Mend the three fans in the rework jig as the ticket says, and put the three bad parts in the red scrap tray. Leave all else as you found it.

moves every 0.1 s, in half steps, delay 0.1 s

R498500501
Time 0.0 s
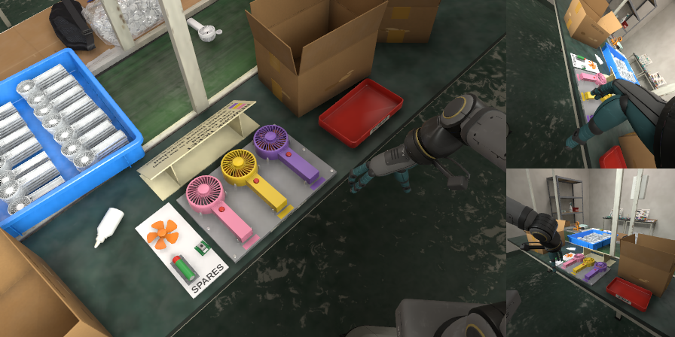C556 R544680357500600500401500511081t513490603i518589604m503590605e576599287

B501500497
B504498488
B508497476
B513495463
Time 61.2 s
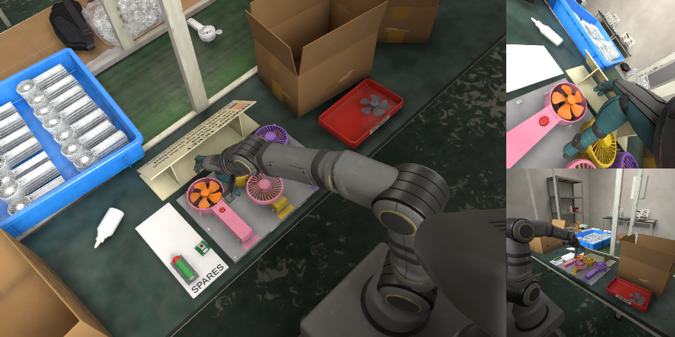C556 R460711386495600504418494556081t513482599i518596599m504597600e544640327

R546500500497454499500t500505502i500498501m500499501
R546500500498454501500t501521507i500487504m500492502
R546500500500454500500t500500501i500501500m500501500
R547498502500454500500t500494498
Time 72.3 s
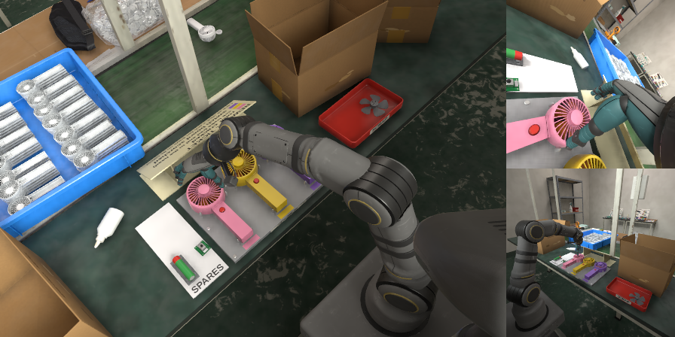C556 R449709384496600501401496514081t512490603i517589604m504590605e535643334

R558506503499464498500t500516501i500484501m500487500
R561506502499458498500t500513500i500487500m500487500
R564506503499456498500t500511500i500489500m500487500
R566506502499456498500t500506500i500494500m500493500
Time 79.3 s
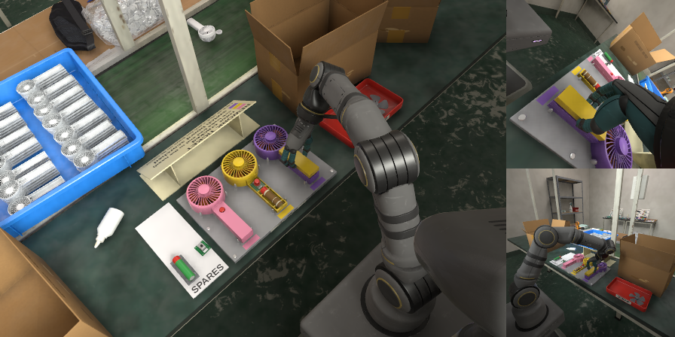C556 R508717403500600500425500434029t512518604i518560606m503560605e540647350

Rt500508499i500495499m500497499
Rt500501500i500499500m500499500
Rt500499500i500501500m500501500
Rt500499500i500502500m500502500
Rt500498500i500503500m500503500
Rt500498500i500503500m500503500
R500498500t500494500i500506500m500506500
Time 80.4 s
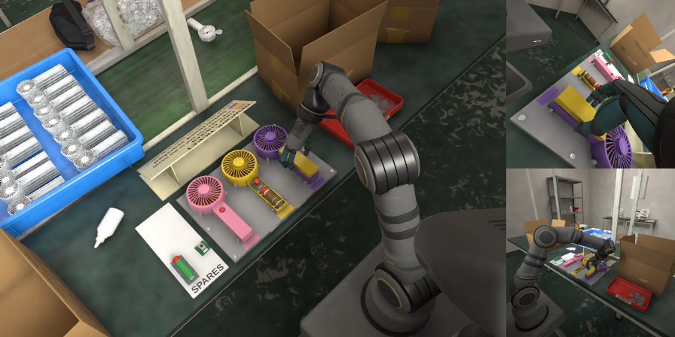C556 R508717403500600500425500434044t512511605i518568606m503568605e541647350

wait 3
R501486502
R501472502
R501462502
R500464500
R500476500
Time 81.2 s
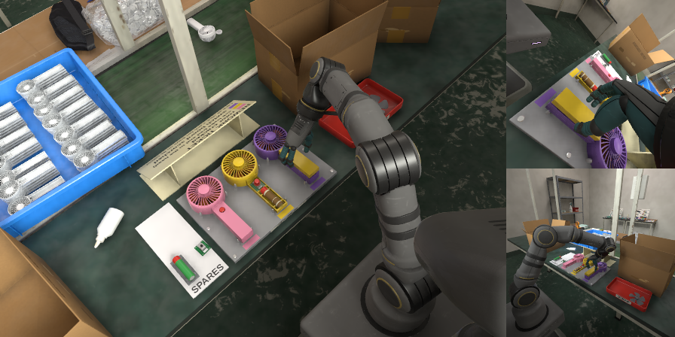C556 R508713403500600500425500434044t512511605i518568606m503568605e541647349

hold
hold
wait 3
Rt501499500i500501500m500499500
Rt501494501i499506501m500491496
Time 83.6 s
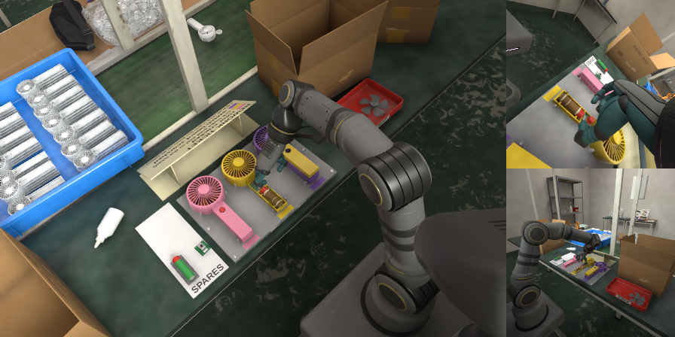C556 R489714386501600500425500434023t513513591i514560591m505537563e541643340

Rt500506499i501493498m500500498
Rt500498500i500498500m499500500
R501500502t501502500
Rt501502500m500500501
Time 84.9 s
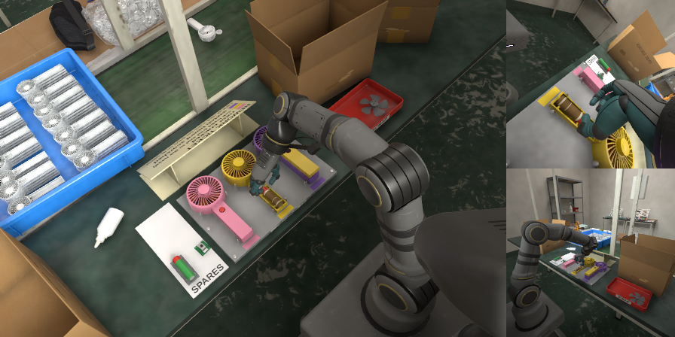C556 R487718384500600500425500434011t514523591i515556592m505537563e540643340

R514530485
R513532488
R506528494
R503524497
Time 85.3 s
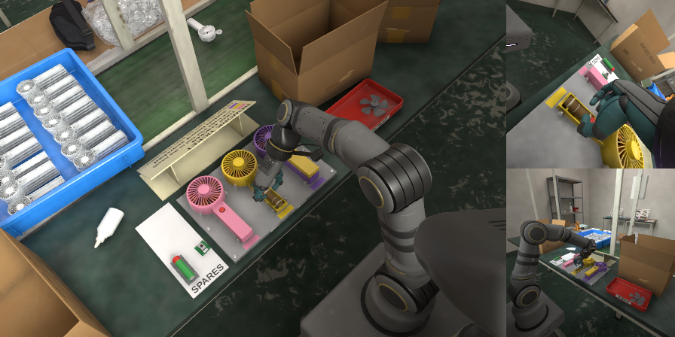C556 R489722381500600500425500434011t514523591i515556592m505537563e541643339

R500516500
hold
hold
Rt500502500i500499501
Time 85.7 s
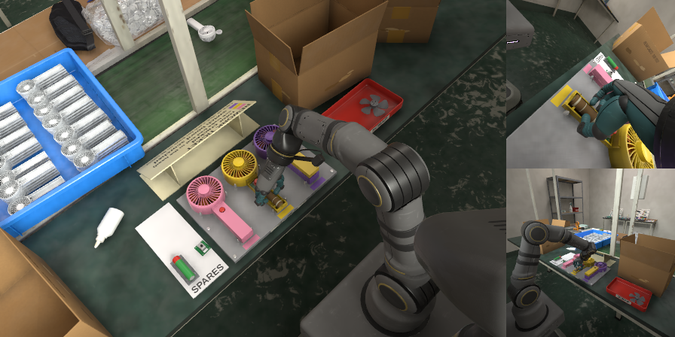C556 R489725381500600500425500434011t514523591i515556591m505537563e540643340

Rt500505500i500495501
hold
Rt500499500i500495500
Ri501495500
Rt500501499i500498499
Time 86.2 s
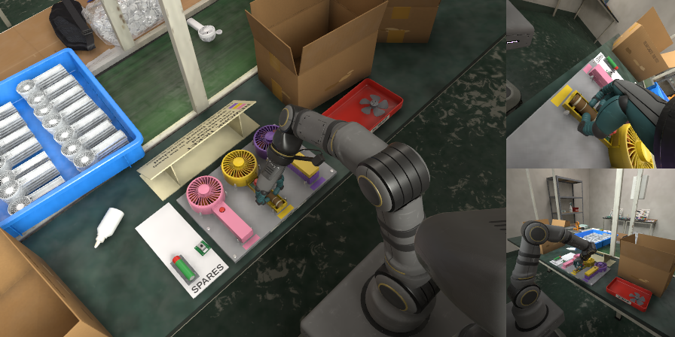C556 R489725381500600500425500434007t514524591i515551592m505536563e540643340

Rt501511495i502490495m500500498
Rt502520489i503484489m500500497
Rt503524486i505480485
Rm500500497
Rt503525485i504478484m500500497
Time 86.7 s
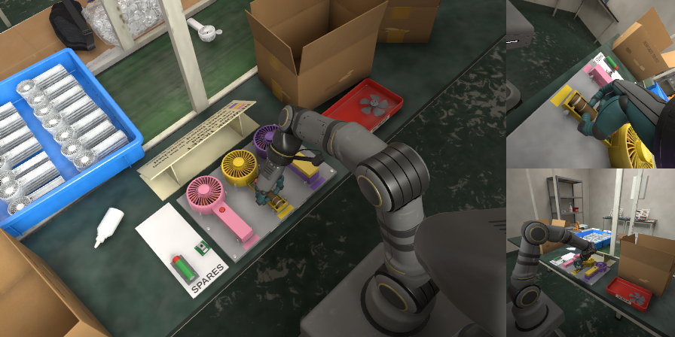C556 R489725381500600500425500434006t515524591i516551592m505537560e540643340

hold
Ri505478484m500500497
hold
R502502499500500500500
R503502497t503524484m500500498
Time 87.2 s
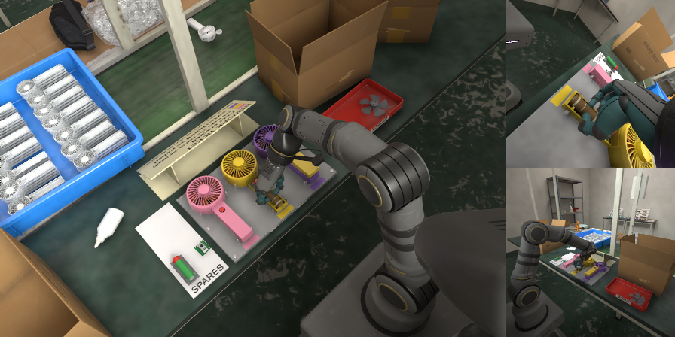C556 R489725381500600500425500434006t515525591i515551592m505537556e540643340

R505500496
R508500493
R510500491m500501498
R509500489503500495500
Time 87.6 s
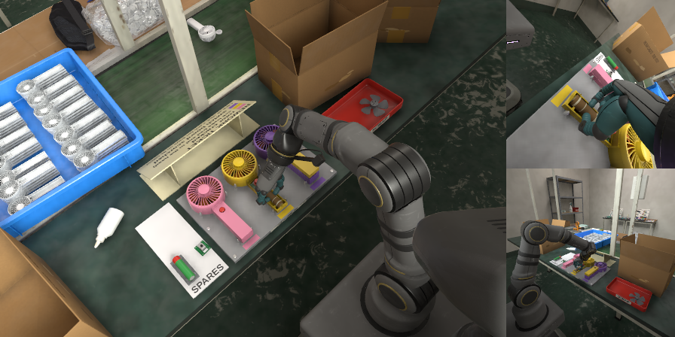C556 R489725381500600500425500434006t514525591i515551592m505537554e541643339

R509500489508500491500
R507500489510498486500
R507500489512498486500
R506500492512498484500
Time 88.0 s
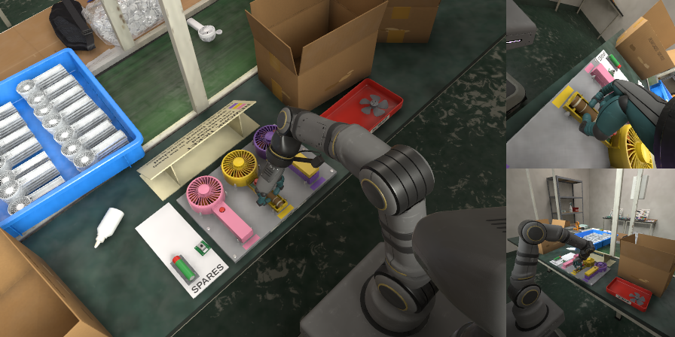C556 R490725380505600505425507434006t513525592i515551592m505538553e542642338

R506502492512500486500
R504502492509500489500
hold
hold
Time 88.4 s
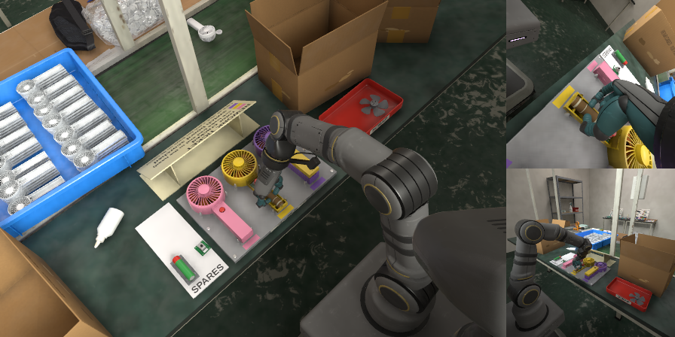C556 R490725380512599511426517435006t512525592i515550592m505538553e542642336

hold
R505504496495498504500t504516491i503486491
R504504499490498509500t501503499i501498499
R503504501487498512500t500499500i500501501
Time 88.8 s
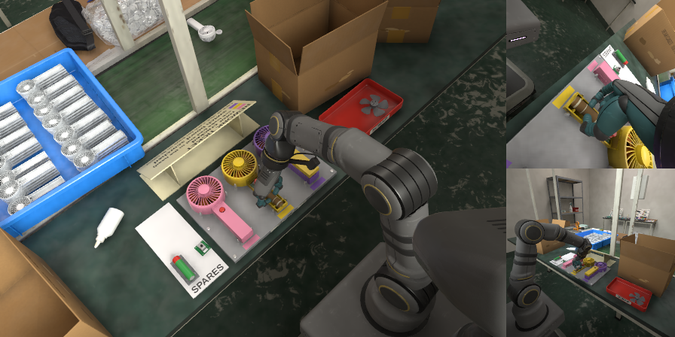C556 R490725380511599510426516435006t512525592i515549591m505538553e542642336

R501502504488500514500t500498500i499503501
R500502506488500514500t500498500
R498502507488500514500t500497499i499504500
Rt501496499i499507500m500499503
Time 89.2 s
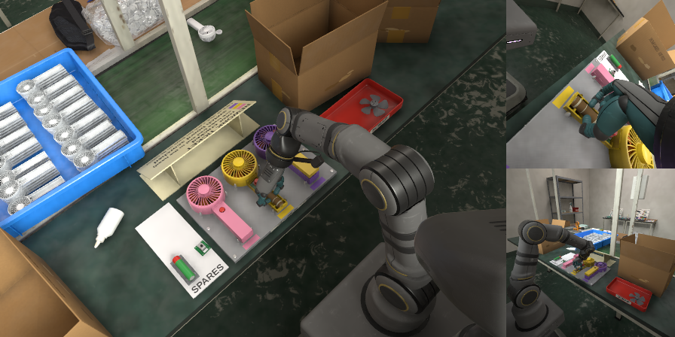C556 R490725380503600503425504434009t512523592i515551592m505538553e541642338

Rt502498499i499507500m500499506
Rt502500499i499506500m500498506
Rt503501499m500500505
Rt501502499i500501500m500500505
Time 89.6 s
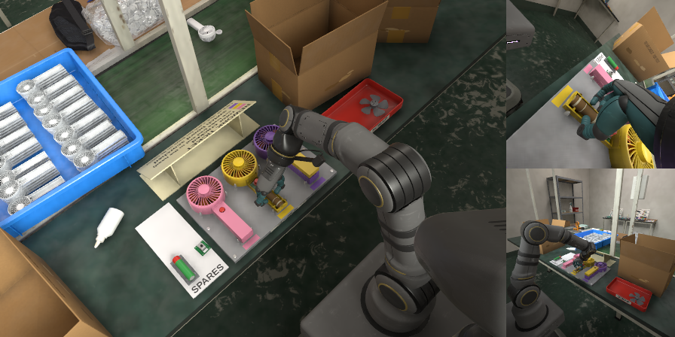C556 R489725381500600500425500434013t513521591i514558591m505536558e541643340

Rt501507498i501492498m500501502
Rt501513495i503486494m500500498
Rt500502500i500498500m500500501
Rt500497501i499504502
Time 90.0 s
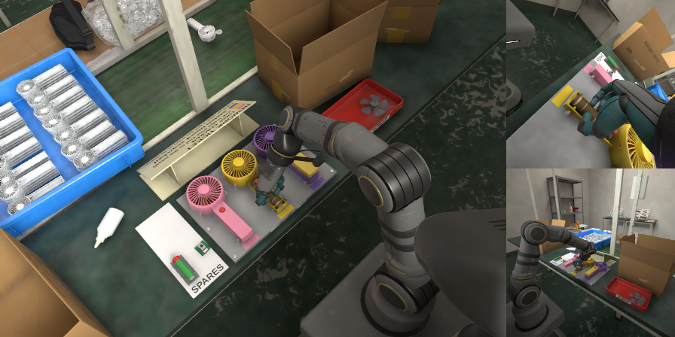C556 R490725381500600500425500434007t515525589i515552590m505536560e541643340

Ri499505502
Ri499503501
hold
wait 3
R500502500
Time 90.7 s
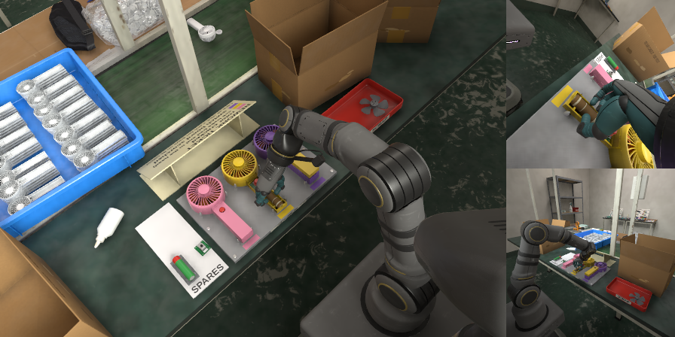C556 R489725381500600500425500434011t514522590i514556591m505536562e541643340

Ri500501501
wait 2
Rt500505501i500496501
Rt500505500
Rt500504500i500495500
Rt500498499i501495500
Rt500498500i501495500
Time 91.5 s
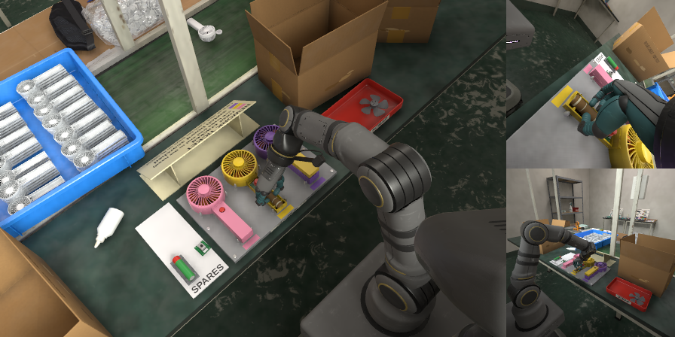C556 R489725381500600500425500434007t514525591i515553592m505536562e541643340

Rt500500499i500499499
Rt501507498i501496498m500500498
Rt501512495i501492495m500500497
Rt501513495i502490495
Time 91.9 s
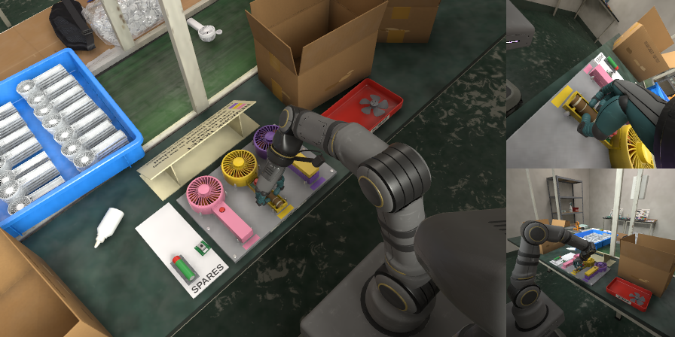C556 R489725381500600500425500434007t514524590i515551591m505536562e541643340

Rt501513494i502489494m500500497
Rm500500497
hold
Rm500500497
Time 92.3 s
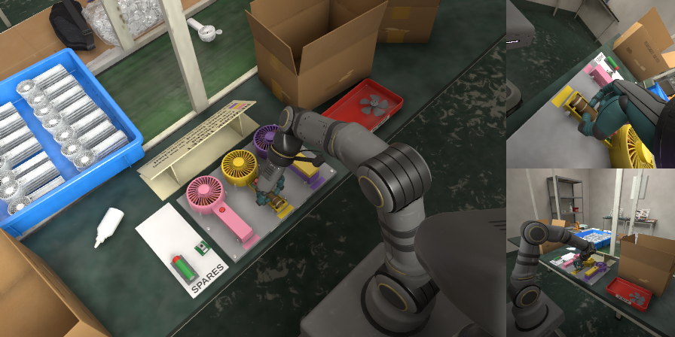C556 R489725381500600500425500434007t514525591i515551591m505536557e541643340

hold
R501492502
R501478502t502513494m500500498
R504452505
R509426510
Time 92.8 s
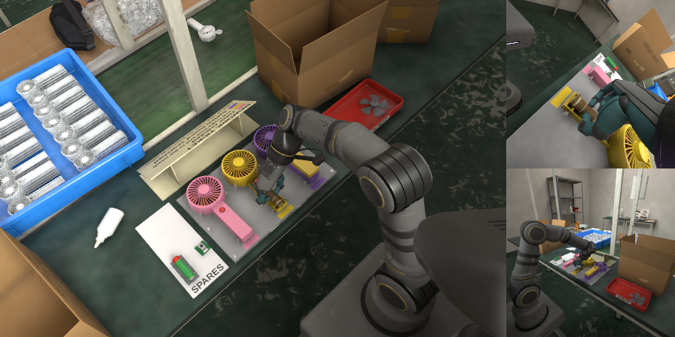C556 R489723381500600500425500434007t515525591i515551591m505536555e541643339

R526424530500502500500m500501499
R552448557500506500500
R574476581498510501500
R588494594498512501500
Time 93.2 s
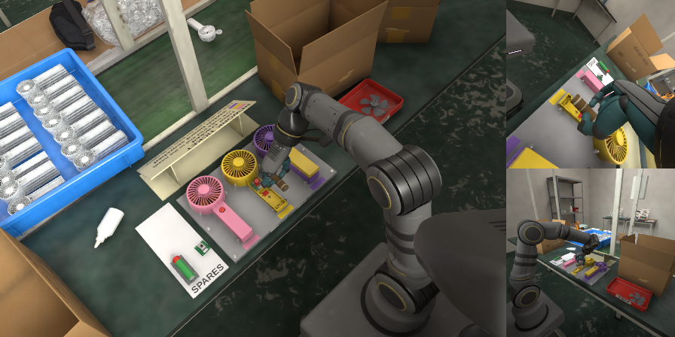C556 R495712387500600501424500435007t515525591i515551591m505537553e544642338

R591498597500510500500e488522550
R591500597499510498500e488526556
R590502598499510498500
R590500598500510500500
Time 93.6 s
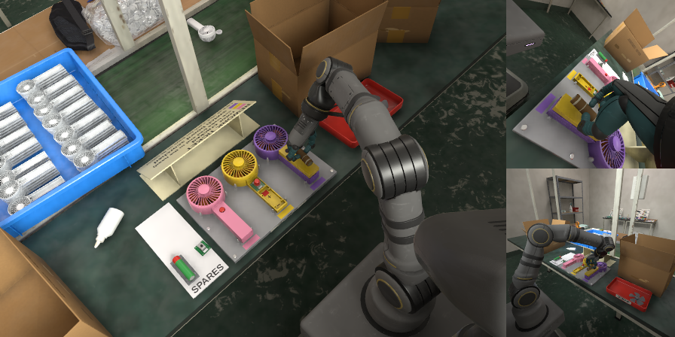C556 R511712404500600500420500440007t515525591i515551591m505537553e542645346

R590502598502510499500
R589500596502510499500
R589500596502510499500
R589500596500510500500
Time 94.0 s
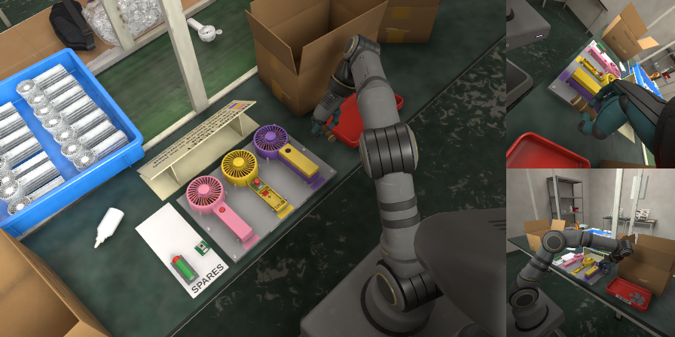C556 R527712421500600500416500445007t515525591i515551591m505537553e544652359

R583512589500510500500
R570532576500508500500
R549554554502506499500
R526572528
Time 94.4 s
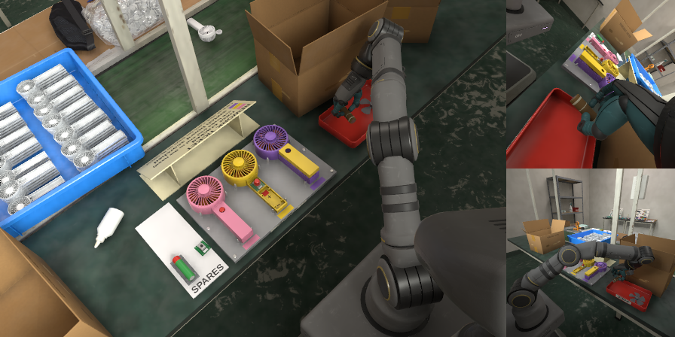C556 R541715435500600499413499450007t515525591i515551591m505537553e550665373

R507572510
R500562500
R500538500
R500518500
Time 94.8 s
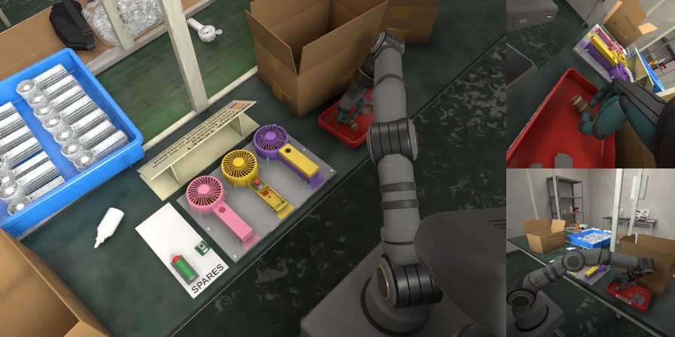C556 R543727438500600500413500451007t515525591i515551591m505537553e552671377

hold
hold
Rt500510495i502491496
Rt500504499i501497499
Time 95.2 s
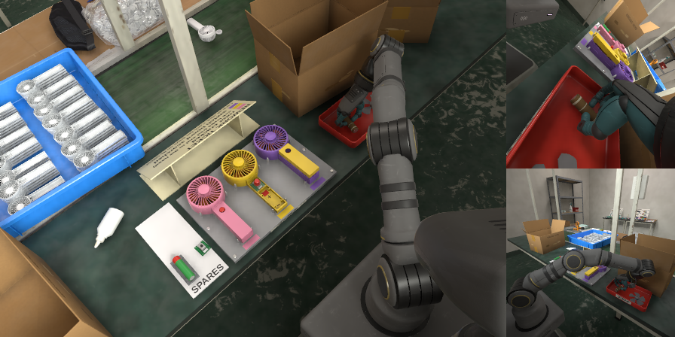C556 R543728438500600500413500451007t515525591i515551591m505537553e552671377

Rt500499500i500501500
Rt500498500
Rt500497500i499502500
Rt499497500i499503500
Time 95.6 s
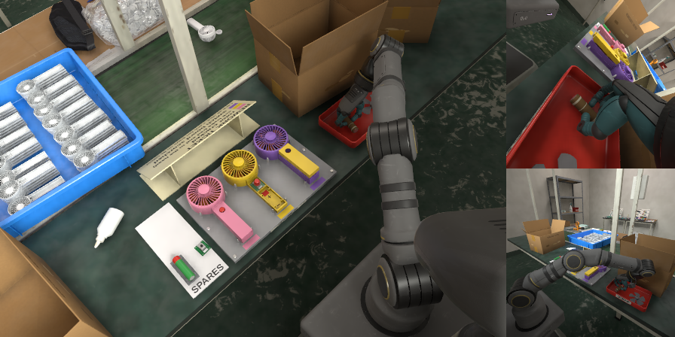C556 R543728438500600500413500451008t515524591i515552591m505537553e552671377

Rt499495500i499507500m500500501
Rt499497500m500499505
Rm500500505
Rm500500505
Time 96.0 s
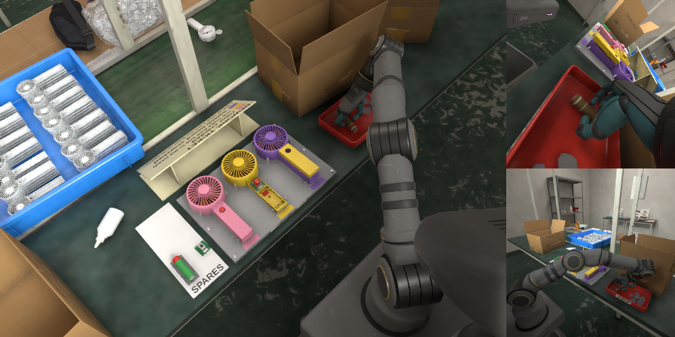C556 R543728438500600500413500451015t515519591i514558591m505537556e552671377

Rm500500505
Rt500501500
hold
hold
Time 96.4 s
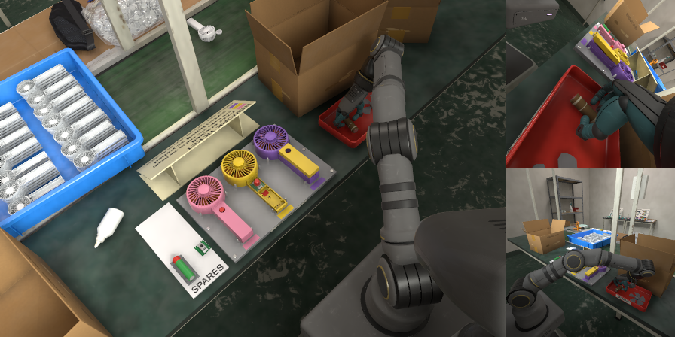C556 R543728438500600500413500451015t514520591i514559591m505537562e552671377

R500478500
R497452499
R491424492
R480414483e487470479
R452434461500498500500
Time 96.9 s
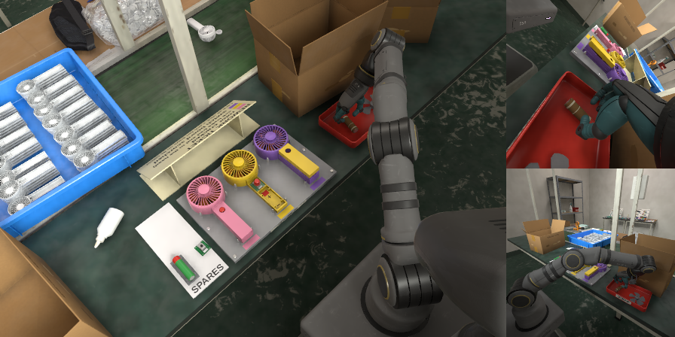C556 R543722437500600500413500451015t514520591i514559591m505537562e552669376

R426462437498496501500
R405488419498494501500
R399496414498494501500
R399500412500494500500
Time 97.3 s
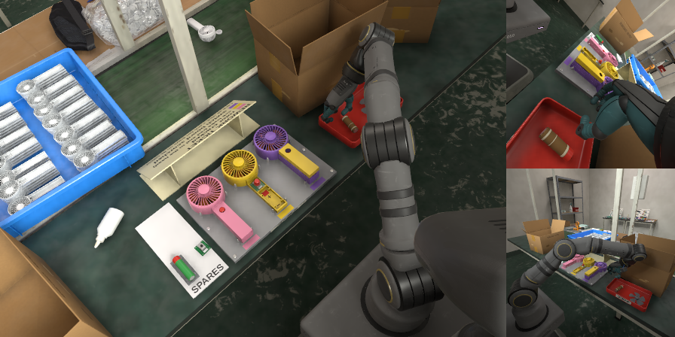C556 R532713428500600500414500449015t514520591i514559591m505537562e546659367

R399500414500494500500
R399498414500494500500
R399498414498494501500
R399498414498494501500
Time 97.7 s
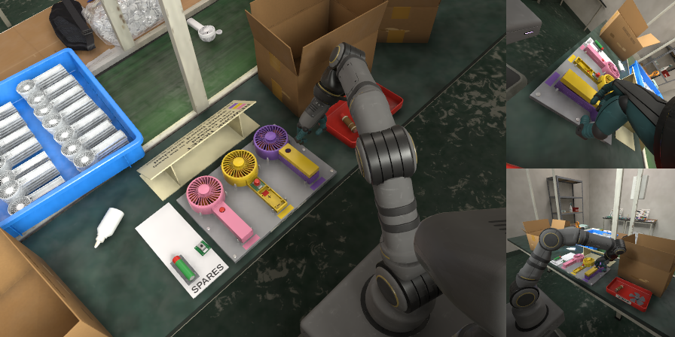C556 R514713413500600501416500446015t514520591i514559591m505537562e541649354

R399500414498494501500
R399500414500494500500
R399500414500494500500
R400498416500494500500
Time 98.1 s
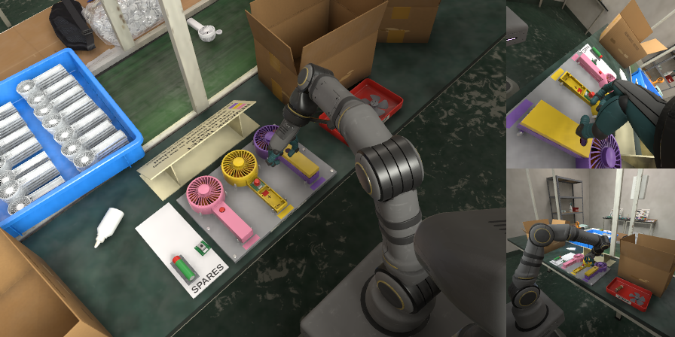C556 R496713398500600500418500443015t514520591i514559591m505537562e540645345

R400498416
R400498416499494503500
R399500414499494503500
R400500416500494500500
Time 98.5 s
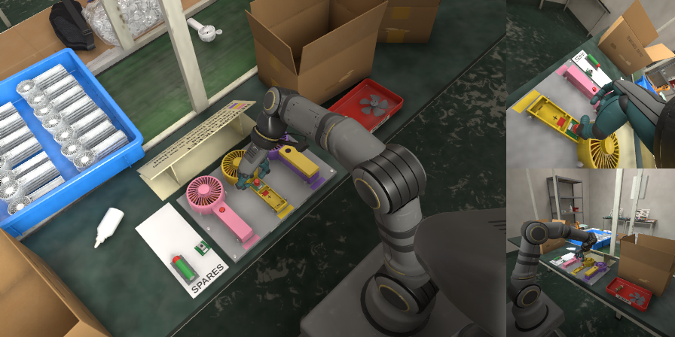C556 R478713383501600500420501441015t514520591i514559591m505537562e539643339

R400500416500494500500
R402498416e465508484
R401498414499494503500
R399498414
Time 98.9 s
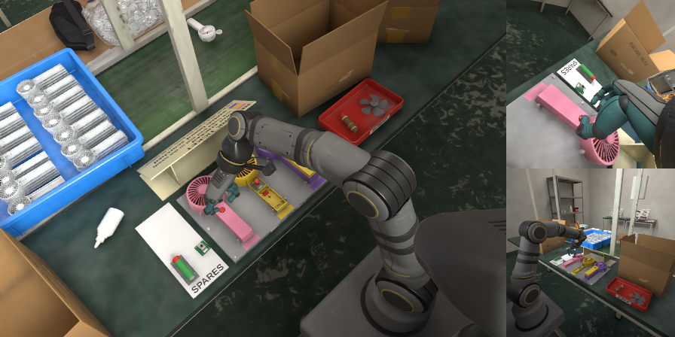C556 R461713368501600500422501438015t514520591i514559591m505537562e534644337

R400500416501494502500
R401500418501494502500
R408502420501494502500
R428514439
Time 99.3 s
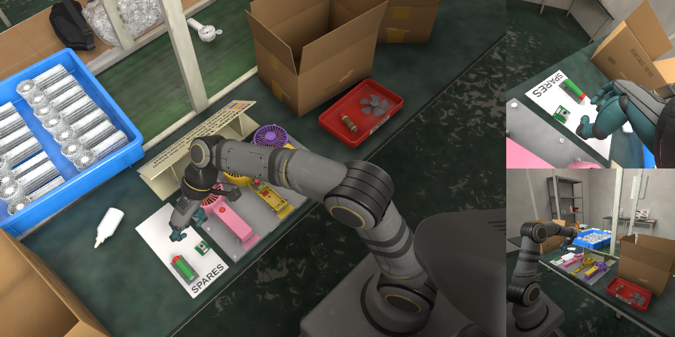C556 R443713353501600500424501435015t514520591i514559591m505537562e526647335

R454524460
R478522484
R492510494
hold
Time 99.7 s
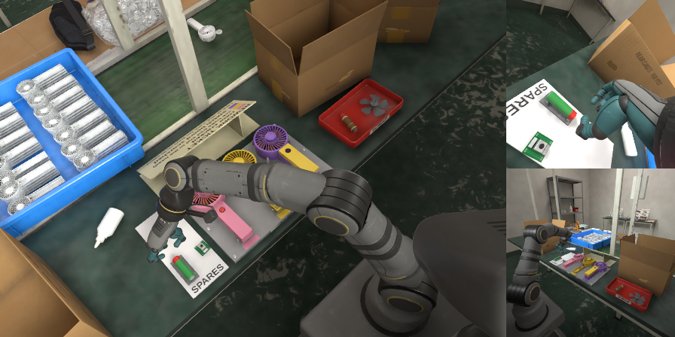C556 R432716345500600500425500434015t514520591i514559591m505537562e520651334

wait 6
R501498502
hold
hold
R503498501
hold
hold
R513508488
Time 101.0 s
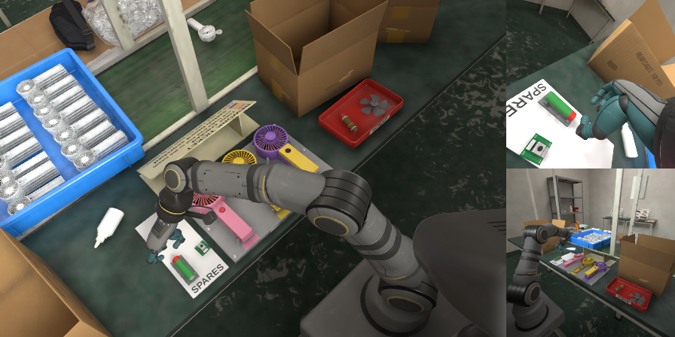C556 R432716344500600500425500434015t514520591i514559591m505537562e520651334

R526520475
R533536466
R531544471
R520544483
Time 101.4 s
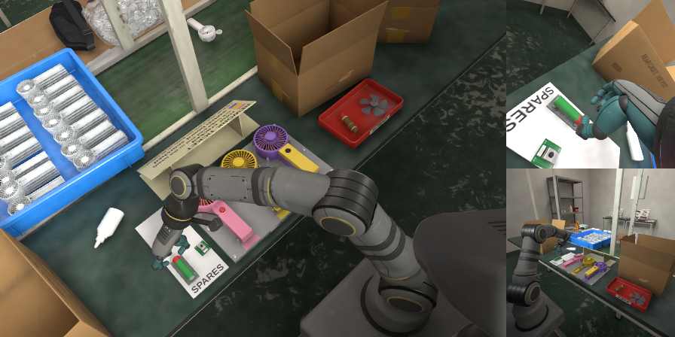C556 R436719341500600500425500434015t514520591i514559591m505537562e523649333

R510536493
R504522499
hold
hold
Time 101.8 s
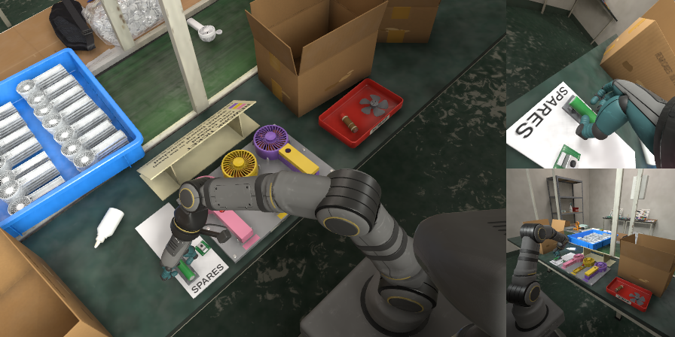C556 R438726338500600500425500434015t514520591i514559591m505537562e523648333

hold
Rt500503499i500497500
Rt500505499i500495500
Rt500504500
Rt500503500i501495500
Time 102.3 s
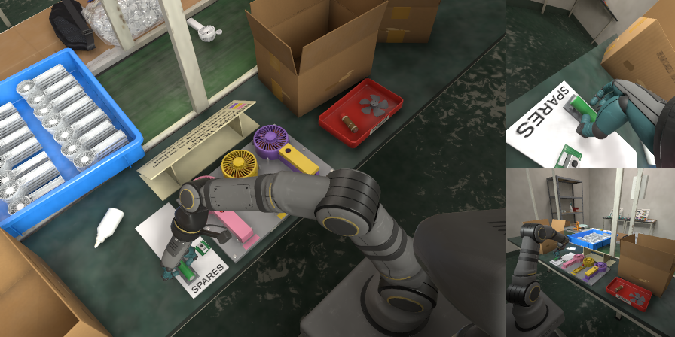C556 R438727338500600500425500434010t514523590i514556592m505537562e523648333

Ri501495500
Rt500502500i501495500
Rt500497500i501495500
Rt500501499i500498499
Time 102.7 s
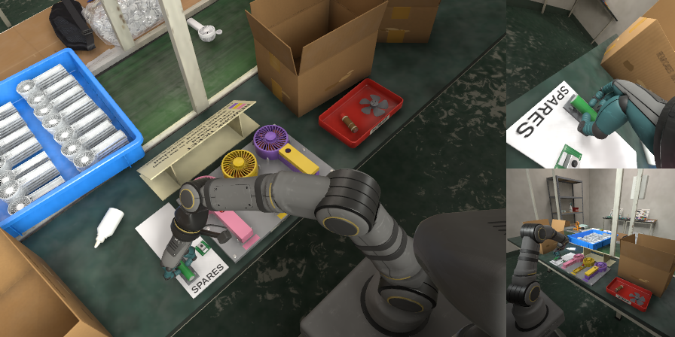C556 R438726338500600500425500434007t515525591i515551592m505537562e523648333

Rt501506497i501494496m500500498
Rt501512494i501491494m500500497
Rt501513494i502490494
Rt501514494i502488494m500500497
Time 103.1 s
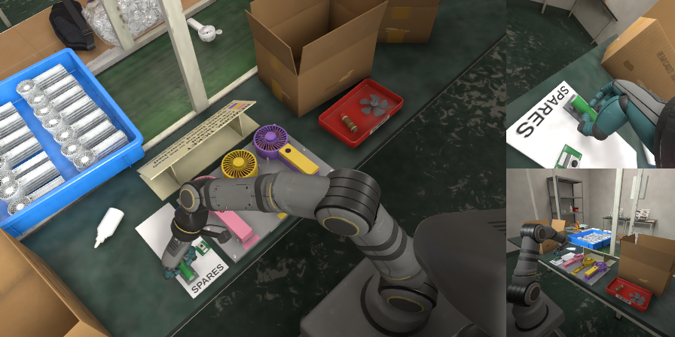C556 R438726338500600500425500434007t515524591i515551592m505537560e523648333

Rm500500497
hold
Ri503488493m500500497
hold
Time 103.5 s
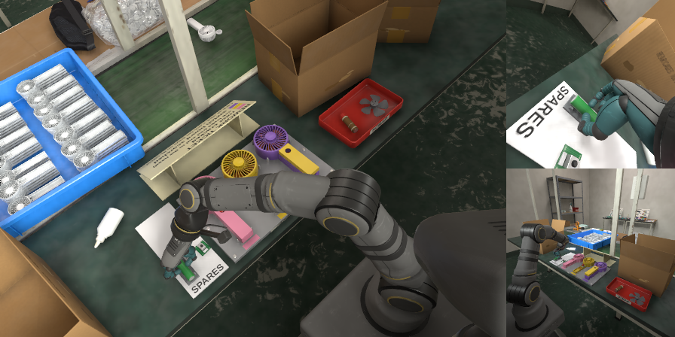C556 R438726338500600500425500434007t515525591i515551592m505537557e523648333

R500498500
R500484500m500500498
R502466499
R505436503500498500500
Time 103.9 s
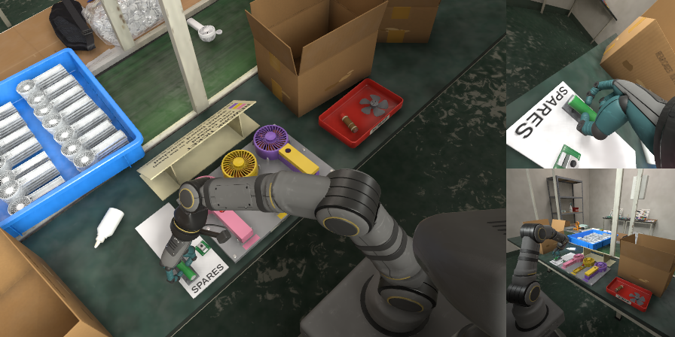C556 R438725338500600500425500434006t515524592i523549592m505537554e523648332

R512420511
R537428532t505513493i494489493m500501499
R564454557
R589480575
